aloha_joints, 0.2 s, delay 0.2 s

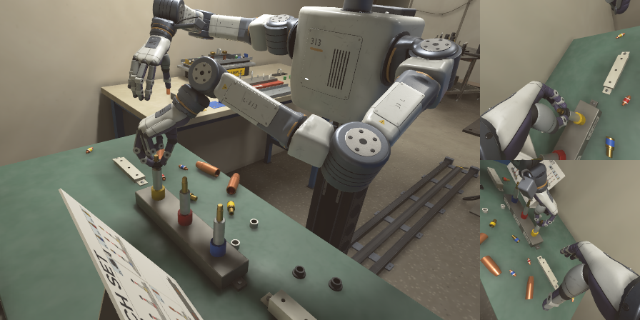R joints 70 82 -58 124 87 -65 12, 465 -302 231, 0 0 -100, 86 50 0, 96, tips 15 -12 123, 21 106 124, 4 106 125, -13 107 122, -28 104 102. L joints 68 8 -70 91 38 -78 44, 578 -104 139, 6 0 -100, -87 49 -5, 12, tips 15 -33 124, 24 -60 126, 6 -61 125, -10 -43 56, -22 -42 51. Torso joints 691. Base. Camera 879 488 502, -60 -64 -48, -75 66 7
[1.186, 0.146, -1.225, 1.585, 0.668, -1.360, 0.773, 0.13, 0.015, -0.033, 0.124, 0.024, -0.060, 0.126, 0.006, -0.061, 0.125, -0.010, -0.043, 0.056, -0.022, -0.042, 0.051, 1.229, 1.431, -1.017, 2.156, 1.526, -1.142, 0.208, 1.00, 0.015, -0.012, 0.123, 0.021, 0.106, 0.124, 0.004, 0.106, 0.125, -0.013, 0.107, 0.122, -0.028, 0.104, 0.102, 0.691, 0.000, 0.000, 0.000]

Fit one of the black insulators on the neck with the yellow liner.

[1.176, 0.148, -1.230, 1.582, 0.658, -1.349, 0.774, 0.00, 0.016, -0.044, 0.121, 0.023, -0.052, 0.124, 0.006, -0.057, 0.124, -0.011, -0.043, 0.056, -0.021, -0.042, 0.051, 1.229, 1.430, -1.017, 2.156, 1.526, -1.142, 0.208, 1.00, 0.015, -0.012, 0.123, 0.021, 0.106, 0.124, 0.004, 0.106, 0.125, -0.013, 0.107, 0.122, -0.028, 0.104, 0.102, 0.691, 0.000, 0.000, 0.000]
